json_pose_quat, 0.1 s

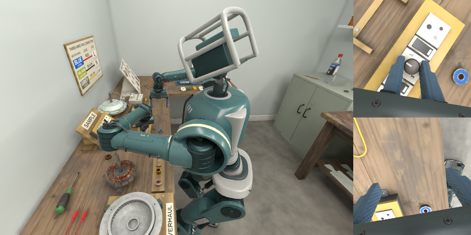R 430 -353 114, 0 0 -100, -94 -35 0, 98. L 452 -132 68, 32 -35 -88, -73 -68 0, 24. Base. Camera 11 587 675, 25 -80 -54, -96 -29 0
{"right": {"position": [0.430, -0.353, 0.114], "rotation": [0.001, 0.823, -0.568, -0.001], "gripper": 0.098}, "left": {"position": [0.452, -0.132, 0.068], "rotation": [0.099, 0.890, -0.385, 0.222], "gripper": 0.024}, "base": [0.000, 0.000, 0.000]}

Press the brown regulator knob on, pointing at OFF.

{"left": {"position": [0.452, -0.132, 0.062], "rotation": [0.099, 0.891, -0.385, 0.222], "gripper": 0.013}}
